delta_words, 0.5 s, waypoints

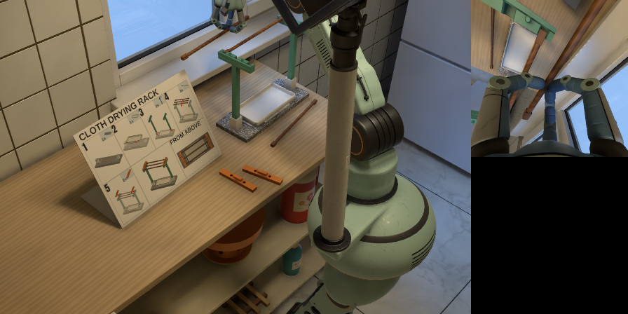R -23 959 1659, -9 99 6, -74 -10 66, 5, tips 0 -17 132, 6 4 132, -6 4 132. Base. Camera 1289, 0 67 74, 100 0 0

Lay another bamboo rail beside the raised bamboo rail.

R right 5 up 2 near 5 tipaway 0 close 5t500505497i495496496m506496496 B499499500
